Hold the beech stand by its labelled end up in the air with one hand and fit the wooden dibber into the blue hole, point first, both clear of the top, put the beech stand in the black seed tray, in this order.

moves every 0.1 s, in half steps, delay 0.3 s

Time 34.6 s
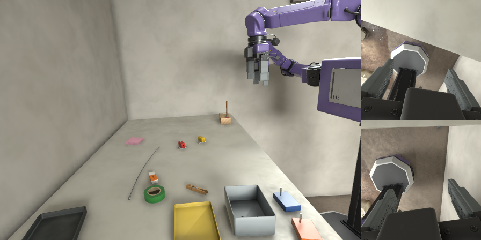C515 R613537552500600500487500599094e676519593 L575520464500600500487500599094e643473415

hold
R493502503500496500500 L502500501502504501500
R486508508499490502500 L503502507502510501494
R473516516499478502500 L507504511502520504500
R461524525498468503500 L510506518503530507495
R449530532495460504500 L513506525506538509500
R444534533495458504500 L514506527506542509495
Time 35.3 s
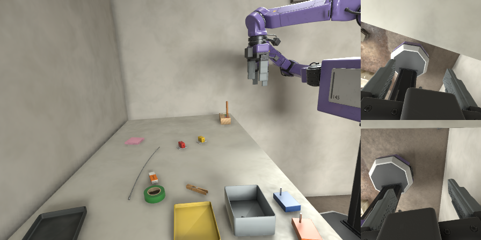C515 R611538553499600499482500598094e675520593 L576521465499600501492499600088e643472415

R441534534497456505500 L515506528506544509500
R440536536496454507500 L515508528506544509496
R440536536496454507500 L516508527507544507500
R440534536496454507500 L516508527507544507495
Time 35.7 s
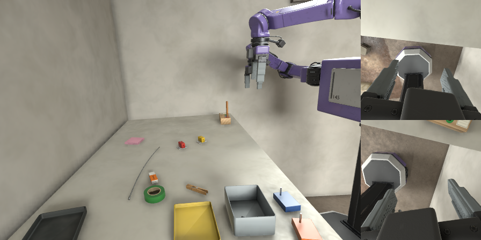C515 R602544559498600496459502591094e672523593 L578522470495600505516496599078e645470413

R440534536496454507500 L516506527508546510500
R440534536496454507500 L515506528508546510495
R440536536496454507500 L517506529508544510500
R442536537496454507500 L517508529506544509495
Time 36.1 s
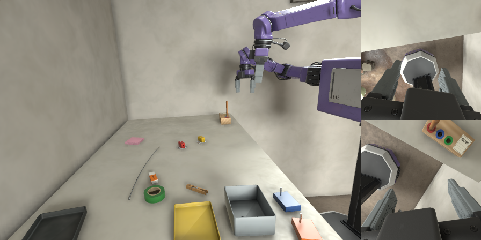C515 R591550565497600492435504576094e668524593 L581523475492599511542494590069e645469410

R442536537496454507500 L517508529506544509500e488506481
R443536535496454507500 L518508528506544509496
R443538535497454505500 L518508528507544507500
R444542533497454505500 L518506528507544507495
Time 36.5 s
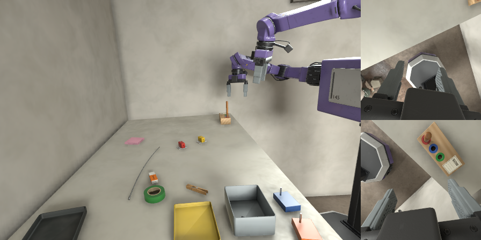C515 R581556571496599488417503555094e662525592 L583525480490598517565493576059e645469407

R448542531496456507500 L518508528507544507500
R451544529496458507500 L518506528508544510495
R461538525497464505500 L518508528508546510500
R469530519500472504500 L518506528506546509496
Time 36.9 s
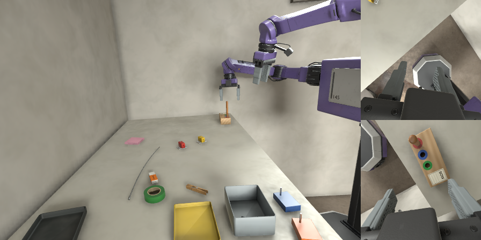C515 R571563577498599485405502531094e655524591 L586526485491597524583494556050e642471405

R482518510500482504500 L518506528506544509500
R491508504 L517506525506540509500
L515506521506534506500
R500500500 L511504516504526505500
